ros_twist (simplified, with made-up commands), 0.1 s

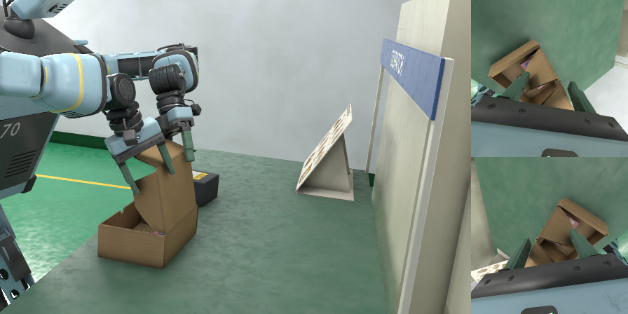R 498 -35 195, 31 33 -89, -60 -65 -45, 77. L 478 141 195, 38 -24 -89, 75 -48 45, 77. Base. Camera 1067 -1090 552, -33 91 -24, 93 36 9

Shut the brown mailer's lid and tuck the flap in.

right_twist: {linear: {x: -0.068, y: -0.019, z: -0.086}, angular: {x: 0.00, y: 0.00, z: 0.00}}
right_gripper: {position: 0.077}
left_twist: {linear: {x: -0.077, y: -0.004, z: -0.088}, angular: {x: 0.00, y: 0.00, z: 0.00}}
left_gripper: {position: 0.077}
cmd_vel: {linear: {x: 0.000, y: 0.000}, angular: {z: 0.00}}
